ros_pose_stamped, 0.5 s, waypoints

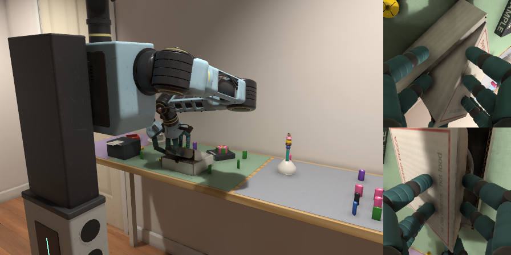R 416 2 894, 43 0 -90, -90 1 -43, 29, tips 19 -23 130, 19 23 130, -19 22 131, -19 -23 130. L 456 88 874, 27 -58 -77, 73 -40 55, 38, tips 19 27 131, 19 -27 131, -19 -26 130, -19 27 131. Base. Camera -497 -674 1245, 81 55 -22, 56 -83 -1
right_pose: {position: {x: 0.4164, y: 0.0016, z: 0.8943}, orientation: {x: -0.688, y: 0.692, z: -0.154, w: 0.157}}
right_gripper: {position: 0.0294}
right_thumb: {thumb_x: 0.0187, thumb_y: -0.0227, thumb_z: 0.1301}
right_index: {index_x: 0.0186, index_y: 0.0229, index_z: 0.1305}
right_middle: {middle_x: -0.0186, middle_y: 0.0224, middle_z: 0.1306}
right_ring: {ring_x: -0.0186, ring_y: -0.0225, ring_z: 0.1302}
left_pose: {position: {x: 0.4562, y: 0.0880, z: 0.8743}, orientation: {x: 0.837, y: 0.429, z: -0.015, w: 0.338}}
left_gripper: {position: 0.0376}
left_thumb: {thumb_x: 0.0186, thumb_y: 0.0269, thumb_z: 0.1313}
left_index: {index_x: 0.0186, index_y: -0.0269, index_z: 0.1313}
left_middle: {middle_x: -0.0186, middle_y: -0.0259, middle_z: 0.1303}
left_ring: {ring_x: -0.0186, ring_y: 0.0268, ring_z: 0.1307}
base: {forward: 0.0000, left: 0.0000, turn_left: 0.000}

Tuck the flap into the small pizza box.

right_pose: {position: {x: 0.4160, y: 0.0012, z: 0.8814}, orientation: {x: -0.686, y: 0.688, z: -0.167, w: 0.166}}
right_gripper: {position: 0.0319}
right_thumb: {thumb_x: 0.0187, thumb_y: -0.0246, thumb_z: 0.1306}
right_index: {index_x: 0.0186, index_y: 0.0240, index_z: 0.1305}
right_middle: {middle_x: -0.0186, middle_y: 0.0237, middle_z: 0.1306}
right_ring: {ring_x: -0.0186, ring_y: -0.0234, ring_z: 0.1310}
left_pose: {position: {x: 0.4571, y: 0.0884, z: 0.8703}, orientation: {x: 0.838, y: 0.430, z: -0.012, w: 0.336}}
left_thumb: {thumb_x: 0.0186, thumb_y: 0.0266, thumb_z: 0.1312}
left_index: {index_x: 0.0186, index_y: -0.0265, index_z: 0.1313}
left_middle: {middle_x: -0.0186, middle_y: -0.0425, middle_z: 0.1324}
left_ring: {ring_x: -0.0186, ring_y: 0.0272, ring_z: 0.1314}
